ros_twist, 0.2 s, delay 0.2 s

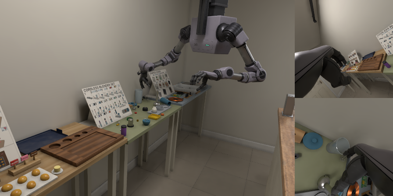R 224 -534 961, -38 31 -87, 0 -94 -34, 96, tips 15 -12 123, 26 106 124, 5 106 125, -11 40 66, -27 38 59. L 370 281 1144, 67 -2 -74, -72 22 -66, 40, tips 15 -19 124, 23 -74 125, 5 -75 125, -13 -75 122, -34 -75 109. Base. Camera 1277 1230 1393, -50 -83 -26, -86 51 6

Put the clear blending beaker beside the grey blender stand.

right_twist: {linear: {x: 0.015, y: -0.072, z: -0.011}, angular: {x: -0.38, y: -0.25, z: -0.53}}
right_gripper: {position: 0.096}
right_thumb: {thumb_x: 0.000, thumb_y: 0.000, thumb_z: 0.000}
right_index: {index_x: 0.000, index_y: 0.000, index_z: 0.000}
right_middle: {middle_x: 0.000, middle_y: 0.000, middle_z: 0.000}
right_ring: {ring_x: 0.000, ring_y: 0.000, ring_z: 0.000}
right_little: {little_x: 0.000, little_y: 0.000, little_z: 0.000}
left_twist: {linear: {x: 0.000, y: 0.000, z: 0.000}, angular: {x: 0.00, y: 0.00, z: 0.00}}
left_gripper: {position: 0.040}
left_thumb: {thumb_x: 0.000, thumb_y: 0.000, thumb_z: 0.000}
left_index: {index_x: 0.000, index_y: 0.000, index_z: 0.000}
left_middle: {middle_x: 0.000, middle_y: 0.000, middle_z: 0.000}
left_ring: {ring_x: 0.000, ring_y: 0.000, ring_z: 0.000}
left_little: {little_x: 0.000, little_y: 0.000, little_z: 0.000}
cmd_vel: {linear: {x: 0.000, y: 0.000}, angular: {z: 0.00}}
